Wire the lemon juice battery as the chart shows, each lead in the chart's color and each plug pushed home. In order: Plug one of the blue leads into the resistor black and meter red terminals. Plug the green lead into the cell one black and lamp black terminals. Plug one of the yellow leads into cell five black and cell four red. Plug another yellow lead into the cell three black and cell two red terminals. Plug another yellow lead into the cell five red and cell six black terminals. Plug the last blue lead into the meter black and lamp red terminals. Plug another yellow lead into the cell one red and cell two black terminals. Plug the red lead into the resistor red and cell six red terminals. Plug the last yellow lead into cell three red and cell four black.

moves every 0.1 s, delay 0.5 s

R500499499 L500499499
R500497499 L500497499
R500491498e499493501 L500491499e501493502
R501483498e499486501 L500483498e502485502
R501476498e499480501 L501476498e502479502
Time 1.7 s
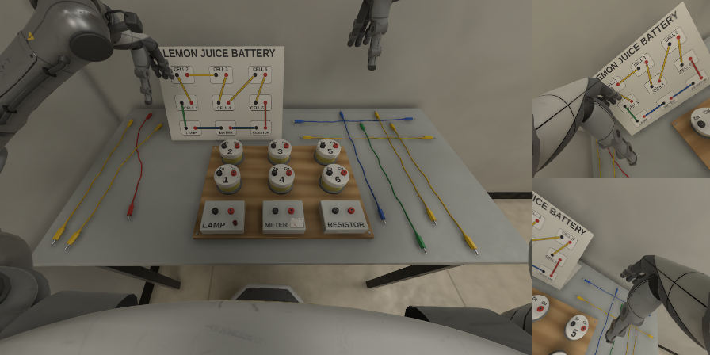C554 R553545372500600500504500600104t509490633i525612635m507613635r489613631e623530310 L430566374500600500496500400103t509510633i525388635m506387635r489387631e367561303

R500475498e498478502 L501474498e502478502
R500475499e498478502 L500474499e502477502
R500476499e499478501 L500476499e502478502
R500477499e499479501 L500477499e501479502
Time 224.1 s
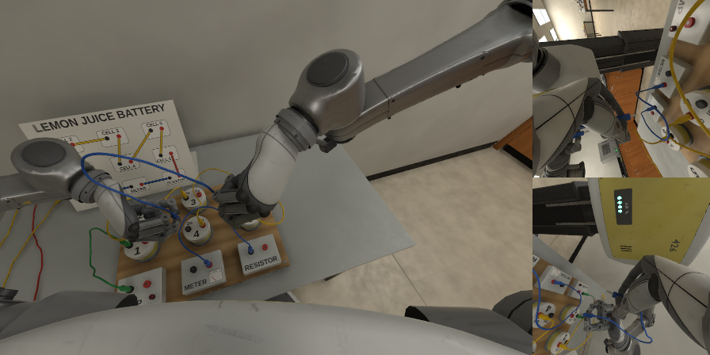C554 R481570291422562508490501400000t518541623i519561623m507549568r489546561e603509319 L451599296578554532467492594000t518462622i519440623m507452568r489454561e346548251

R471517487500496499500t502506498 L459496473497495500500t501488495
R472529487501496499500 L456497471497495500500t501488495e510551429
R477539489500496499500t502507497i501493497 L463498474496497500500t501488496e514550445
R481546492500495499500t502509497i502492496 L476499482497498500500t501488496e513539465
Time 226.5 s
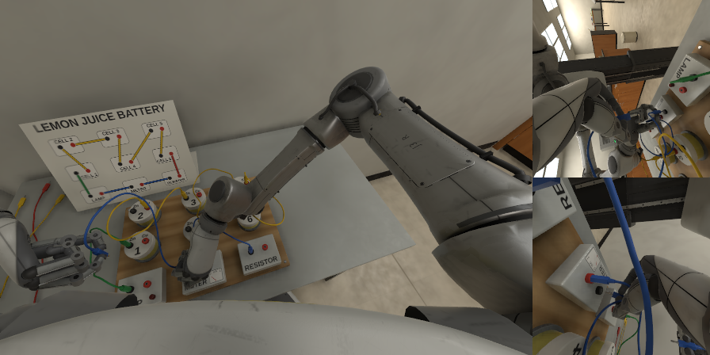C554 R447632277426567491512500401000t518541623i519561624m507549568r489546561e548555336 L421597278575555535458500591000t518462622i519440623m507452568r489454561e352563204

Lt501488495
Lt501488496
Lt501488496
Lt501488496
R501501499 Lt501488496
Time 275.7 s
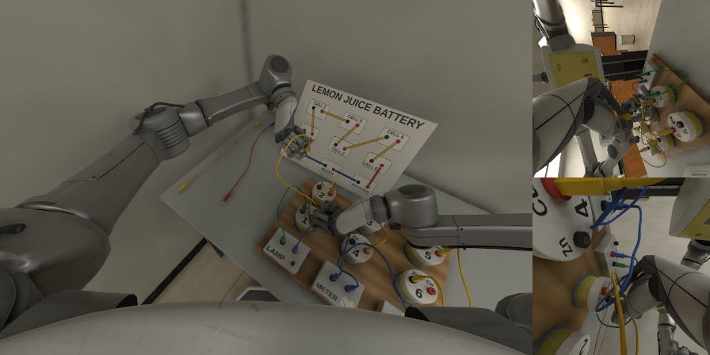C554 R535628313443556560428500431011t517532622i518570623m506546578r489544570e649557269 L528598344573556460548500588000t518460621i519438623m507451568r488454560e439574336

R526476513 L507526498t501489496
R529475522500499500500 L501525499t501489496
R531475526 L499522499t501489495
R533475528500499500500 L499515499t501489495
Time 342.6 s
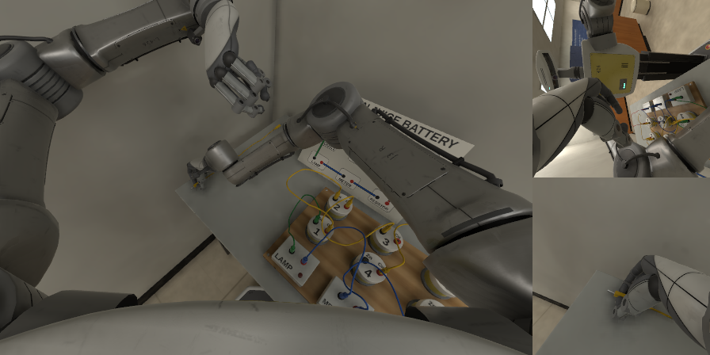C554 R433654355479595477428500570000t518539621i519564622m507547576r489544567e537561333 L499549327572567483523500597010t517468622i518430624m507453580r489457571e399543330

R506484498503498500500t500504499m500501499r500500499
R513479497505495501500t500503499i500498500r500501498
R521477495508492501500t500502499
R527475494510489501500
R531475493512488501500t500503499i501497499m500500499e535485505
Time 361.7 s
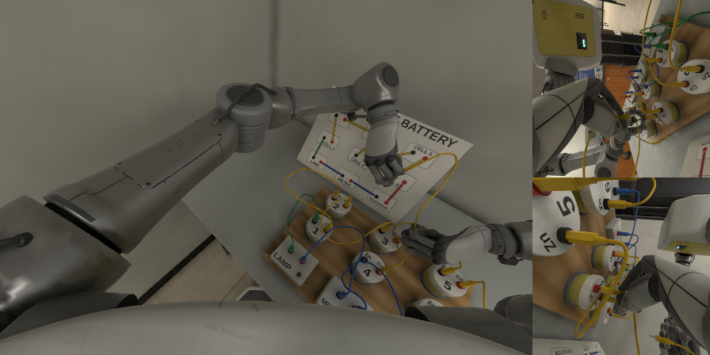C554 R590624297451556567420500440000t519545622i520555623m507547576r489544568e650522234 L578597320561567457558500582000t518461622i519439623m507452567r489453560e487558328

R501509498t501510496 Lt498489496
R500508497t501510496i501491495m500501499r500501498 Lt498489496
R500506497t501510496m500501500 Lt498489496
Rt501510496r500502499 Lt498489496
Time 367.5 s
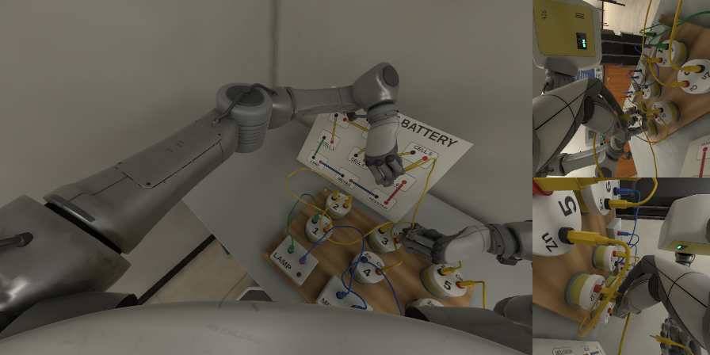C554 R590624298451556567420500440000t518542623i519559625m507547580r489544572e651523235 L578597320561567457558500582000t518461622i519439623m507452567r489453560e487558328

R499507498t500504499i501495497m500500497r500500497 Lt496489496
R499508498t500505498i500495497m500500497r500501497 Lt496489496
R499509498t500507497i501493496m500500497r500501497 Lt496489496
R500509498t501508497i502492496m500501497r500501497 Lt496489496
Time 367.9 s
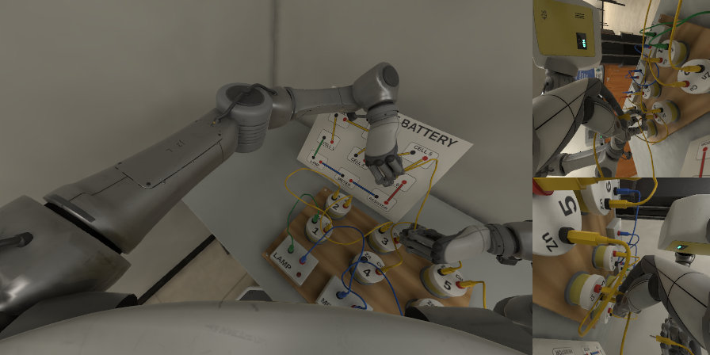C554 R590624298451556567420500440000t519544622i519558624m507547576r489544568e650523235 L578597320561567457558500582000t518461622i519439623m507452567r489453560e487558328

R500508497t501510496i502491495r500501498 Lt496489496
R499507497t501510496i502490495m500501499r500501498 Lt496489496
R499506497t501510496r500501499 Lt496489496
R500504497t501510496r500501499 Lt496489496
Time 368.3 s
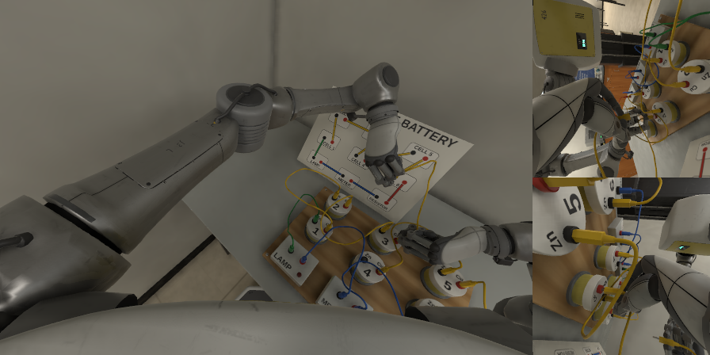C554 R590626298451556567420500440000t519544622i520556624m507547571r489544564e651524236 L578597320561567457558500582000t518461622i519439623m507452567r489453560e488558328

Rt501511496 Lt496489496
Rt501511495 Lt496489496
Rt501511495 Lt496489496
Rt501511496 Lt496489495
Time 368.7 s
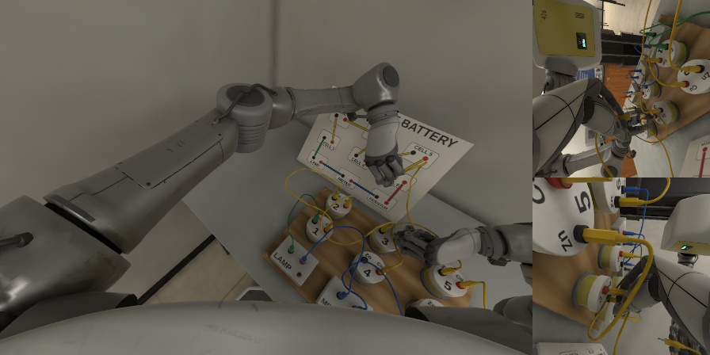C554 R589629298450556567420500440000t519544622i520556624m507549567r489545561e652526237 L578597320561567457558500582000t518461622i519439623m507452567r489453560e488558328

R500500498t500505497i500497496m500499504r500499503 Lt496489495
R499499498t499495499i499507499m500498508r500497507 Lt496489496
R499499498t498489500i498513500r500499508 Lt496489496
Rt498489500i498512501m500499507r500499506 Lt496489496
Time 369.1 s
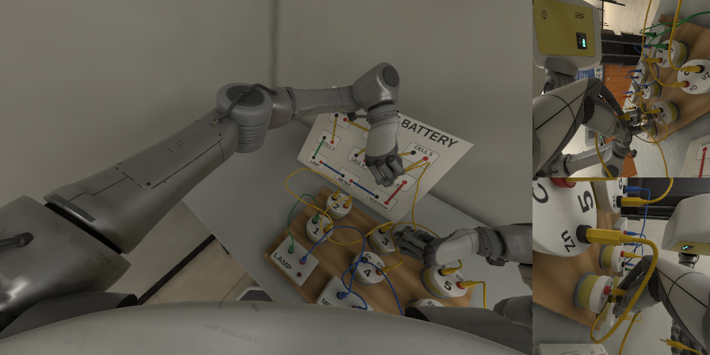C554 R589630298451556567420500440000t519544623i520555624m507549567r489546560e652527238 L578597320561567457558500582000t518461622i519439623m507452567r489453560e488558328

Rt499491500i499509501m499500504r500499505 Lt496489496
Rt500497500i500503500m500500503r500499504 Lt496489496
R499499498i500500499m500500503r500500504 Lt496489496
R501499496t500501500r500500503 Lt496489496
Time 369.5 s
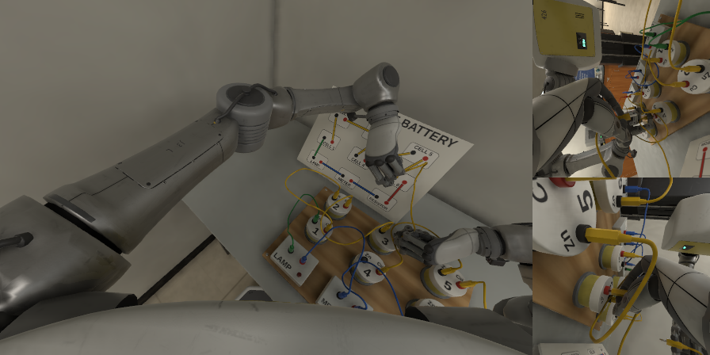C554 R589630298451556567420500440000t518543622i519557623m507548570r489545563e652527238 L578597320561567457558500582000t518461621i519439623m507452567r489453560e488558328

R502499494t500501500i500499500m500500502 Lt496489496
R501499495 Lt496489496
R500499497 Lt496489496
Rr500500499 Lt496489496
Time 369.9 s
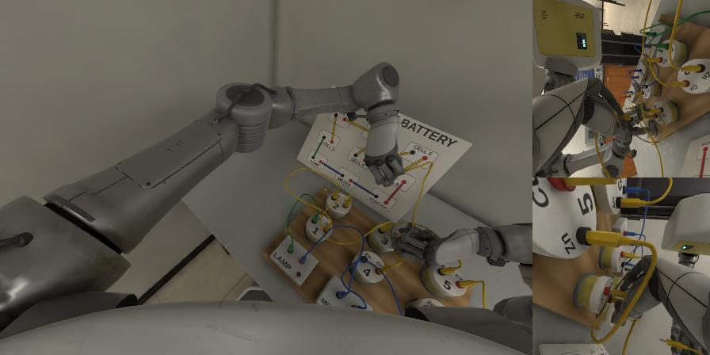C554 R589630298451556567420500440011t516531622i518570624m507547577r489543570e652527238 L578597320561567457558500582000t518461621i519439623m507452567r489453560e487558328

Rt500502500i500498500r500500498 Lt496489496
Ri500499500 Lt496489496
Rt501505498i501495498m500501499r500500498 Lt496489496
Rt500502500i500498500m500501501r500501500 Lt496489496
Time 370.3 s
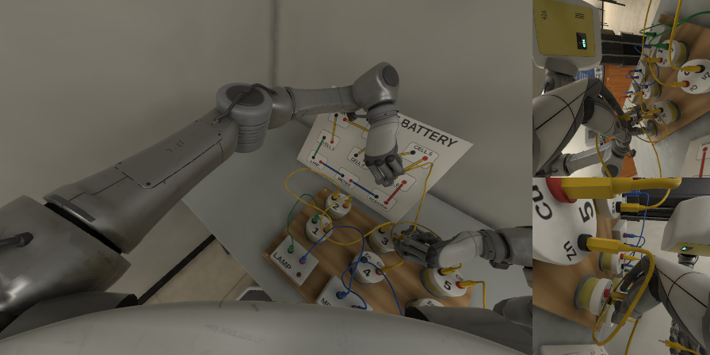C554 R590630296451556567420500440010t517532622i518569624m507546580r489543573e651526237 L578597320561567457558500582000t518461621i519439623m507452567r489453560e487558328

Rt500502499i500498499m500500501 Lt495489496
Rt500506499i501494498m500500498r500500498 Lt495489496
Rt500502501i500498501m499500500r500499500 Lt495489496
Rt500500501i500497501 Lt495489496
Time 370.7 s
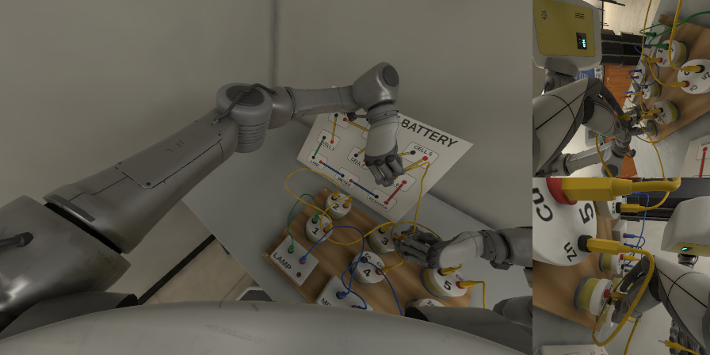C554 R590630296451556567420500440008t517533622i518568624m507546580r489543572e651526237 L578597320561567457558500582000t518461621i519439623m507452567r489453560e487558328

Rt500502500i500499500m500500501r500500501 Lt495489496
Rt501508497i502492496m500500498r500501498 Lt495489496
Rt501513495i502488494m500500496r500500497 Lt495489496
Rt501513496r500500497 Lt495489496
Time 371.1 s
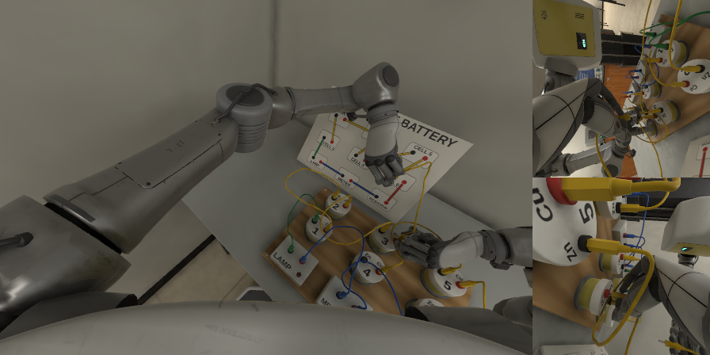C554 R590630296451556567420500440003t517537621i519565622m507547580r489544571e651526237 L578597320561567457558500582000t518461621i519439623m507452567r489453560e487558328

Rt501512496m500500497r500500497 Lt495489496
Rt501512496m500500497r500500497 Lt495489496
Rt501512496i502489495m500500497r500500497 Lt495489495
Rt501512496m500500497r500501497 Lt495489495
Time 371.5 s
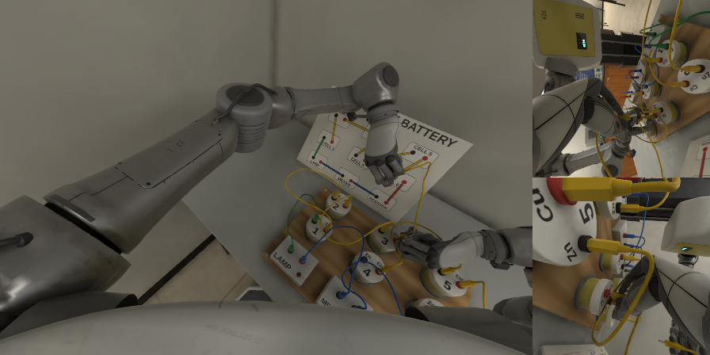C554 R590630296451556567420500440000t518538622i519563623m507547579r489543571e651526237 L578597320561567457558500582000t518461621i519439623m507452567r489453560e487558328

Rt501512496m500500497r500501497 Lt495489496
Rt501512496m500500497r500501497 Lt495489496
Rt501512496m500501497r500501497 Lt495489496
Rt502516493i503485492 Lt495489496
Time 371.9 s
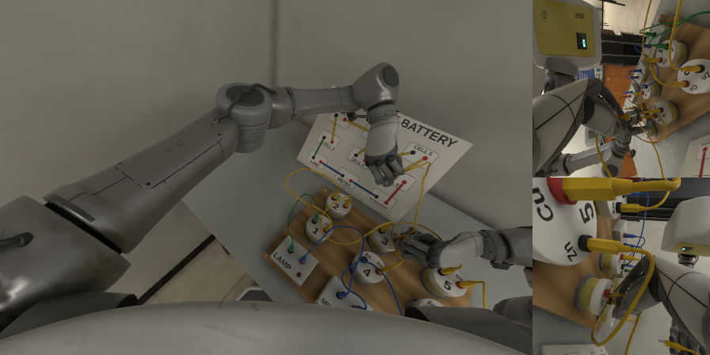C554 R590630296451556567420500440000t518540622i519562623m507547574r489543566e651526237 L578597320561567457558500582000t518461621i519439623m507452567r489453560e487558328

Rt503525488i505477486m500501499r500501499 Lt495489496
Rt504529485i506474483r500501500 Lt495489496
R499501499t504529485 Lt495489496
R499503499t504529485i506475483r500501500 Lt495489496i502511494
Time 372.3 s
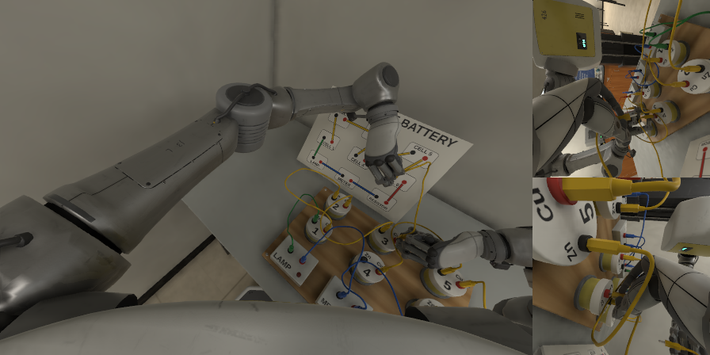C554 R590630296451556567420500440000t518540622i519562623m507547570r489544563e651526237 L578597320561567457558500582000t518461621i519439623m507452567r489453560e487558328

R499505500t504529485m500501499 Lt495489496
R499507500t504530485 Lt495489496
R500508500t504530486 Lt495488496
R500509500t503530486 Lt495488496
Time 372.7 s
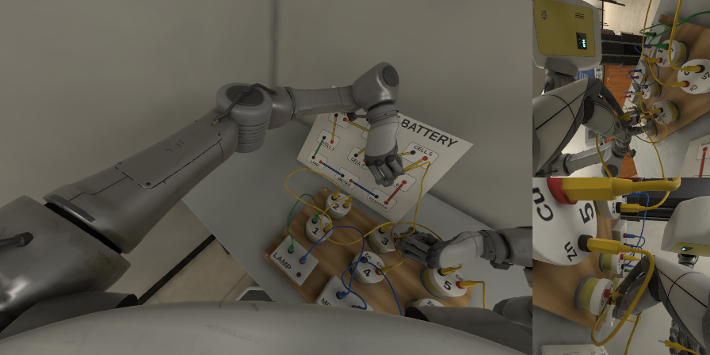C554 R590630296451556567420500440000t518540622i519560622m507548568r489546561e651526237 L578597320561567457558500582000t518461621i519439623m507452567r489453560e487558328

R499510501t503530486 L499499499t495488496
R499509501t503530485 Lt495488496
Rt503529486 Lt495488496
Rt503529486 Lt495488495
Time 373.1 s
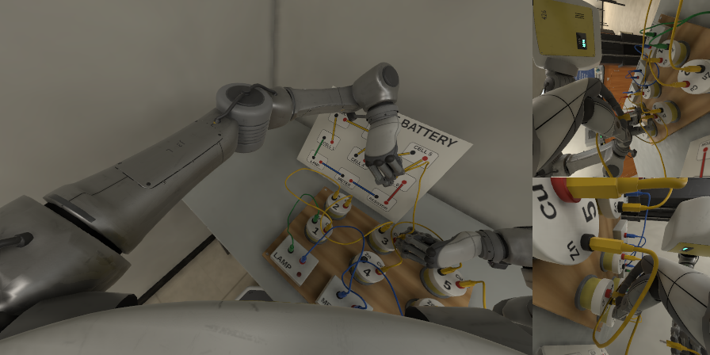C554 R590631297450556567420500440000t518539621i519560621m507549568r489547561e652527238 L578597321561567457558500582000t518461621i519439623m507452567r489453560e488558328

Rt503529486 Lt495488495
R500507500t503529486 Lt495488495
Rt503529487i505476485 Lt495489496
Rt502520492i503484491m500499503r500499502 Lt495489496
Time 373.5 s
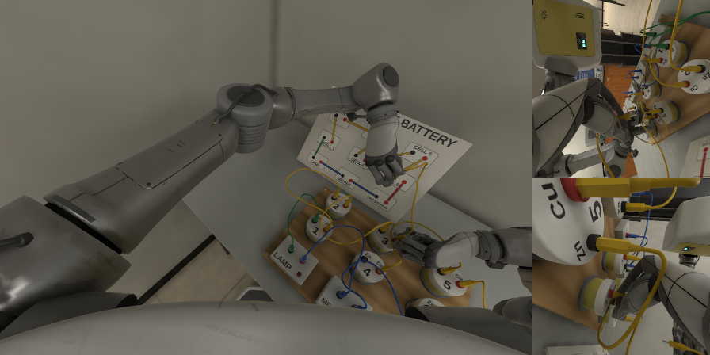C554 R590632297450556567420500440000t518539621i519560621m507549567r489547561e652528239 L578597321561567457558500582000t518461622i519439623m507452567r489453560e488558328

R500505500t500504499i500499499m500498508r500497507 Lt495488496
R500504500t499493501i499509502m500500509r500499508 Lt495488496
R500502499t499492501i498510502m500500507r500499506 L499500497t495488496e500496500
R500497497t498491501i498509502m500500502r500499505 L496503488501498500500t495488496e489494507
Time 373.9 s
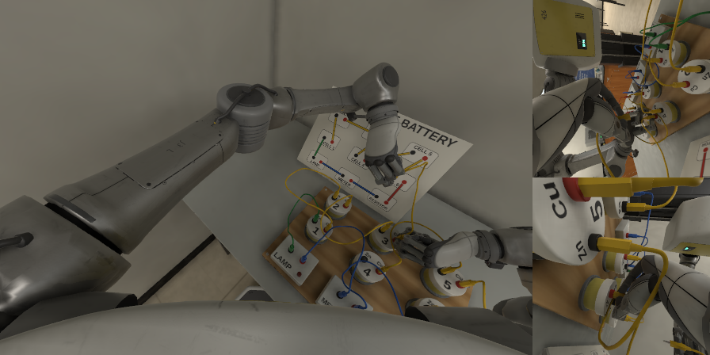C554 R591632297450556567420500440000t518539621i519560621m507549567r489547561e652528239 L578597321561567457558500582000t518461621i519439623m507452567r489453560e488558328

R500492495t499496501i499504501m500500502 L492507477501497500500t495488495e480494511
R503487491t500499500i499500500m500500502 L487512464500495499500t495488495e471498514
R507482486t500501500i500498500 L484516455500493499500t495488495
R510475482t501504499i501496498r500500499 L483518450499492500500t495488496
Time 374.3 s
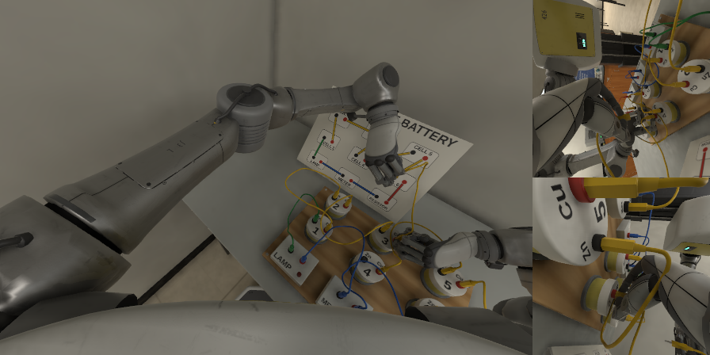C554 R591633297451556566420500440004t517537621i519565623m507548576r489545568e652529239 L578597320561567457558500582000t518461622i519439623m507452567r489453560e488558328

R510468480t500501500i500499500m500500502r500500499e490474474 L484519449499493500500t495489496
R507459480500499501500r500501500 L485520451500493500500t495488496
R504453481500498501500r500500501 L486521455500494499500t495488496
R503452481500497500500 L489522466499495499500t495488496
